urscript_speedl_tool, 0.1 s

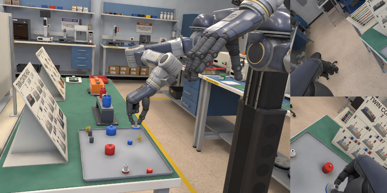R -5 332 893, 0 100 0, -96 0 -28, 1, tips 15 36 124, 16 59 125, 7 45 65, -10 42 58, -22 42 52. L 155 87 551, 0 100 0, 96 0 27, 96, tips 15 12 123, 21 -106 124, 4 -106 125, -13 -107 122, -28 -104 102. Base. Camera 1314, 2 26 97, 100 -8 0

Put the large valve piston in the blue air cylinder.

speedl(in_tool([-0.200, 0.035, -0.089, 0.00, 0.00, 0.00]), a=5) # right
rq_move(254) # right
set_thumb([0.000, 0.000, 0.000]) # right
set_index([0.000, 0.000, 0.000]) # right
set_middle([0.000, 0.000, 0.000]) # right
set_ring([0.000, 0.000, 0.000]) # right
set_little([0.000, 0.000, 0.000]) # right
speedl(in_tool([0.000, 0.000, 0.000, 0.00, 0.00, 0.00]), a=5) # left
rq_move(0) # left
set_thumb([0.000, 0.000, 0.000]) # left
set_index([0.000, 0.000, 0.000]) # left
set_middle([0.000, 0.000, 0.000]) # left
set_ring([0.000, 0.000, 0.000]) # left
set_little([0.000, 0.000, 0.000]) # left
set_base([0.000, 0.000, 0.00])
